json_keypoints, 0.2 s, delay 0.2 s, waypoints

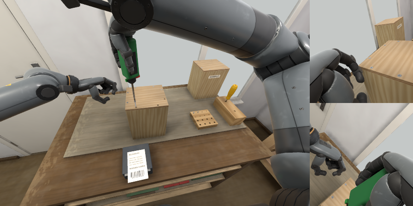R 461 34 428, 1 1 -100, 96 29 1, 34, tips 5 20 122, 25 68 124, 6 74 124, -15 76 121. L 540 125 253, -2 -46 -89, -82 52 -25, 8, tips 17 -30 107, 25 -64 109, 6 -44 75, -13 -40 66. Base. Head -8 43. Camera 133 -11 574, 73 -10 -68, -14 -99 0
{"right": {"points": [459.3, 33.3, 547.7, 434.8, 26.0, 427.3, 486.9, 41.9, 428.1], "thumb": [5.4, 20.2, 122.1], "index": [25.5, 68.2, 124.1], "middle": [5.6, 74.0, 124.1], "ring": [-15.2, 76.2, 121.0]}, "left": {"points": [542.4, 180.8, 359.2, 528.4, 132.4, 249.4, 550.9, 118.1, 256.3], "thumb": [17.2, -29.5, 107.4], "index": [25.5, -63.6, 108.8], "middle": [5.6, -43.7, 74.5], "ring": [-13.1, -40.1, 66.4]}, "base": [0.0, 0.0, 0.000], "head": [-0.137, 0.749]}

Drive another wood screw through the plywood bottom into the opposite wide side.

{"right": {"points": [457.5, 33.2, 539.0, 441.3, 27.7, 418.6, 479.1, 39.2, 419.5], "thumb": [16.7, 67.1, 102.3], "index": [23.9, 44.2, 114.7], "middle": [5.6, 58.5, 119.2], "ring": [-14.1, 67.8, 120.0]}, "left": {"points": [541.5, 181.4, 358.8, 527.6, 132.2, 249.4, 550.3, 117.9, 256.4], "thumb": [17.2, -28.8, 107.9], "index": [25.5, -63.7, 108.7], "middle": [5.6, -43.5, 74.3], "ring": [-13.3, -40.4, 65.8]}}
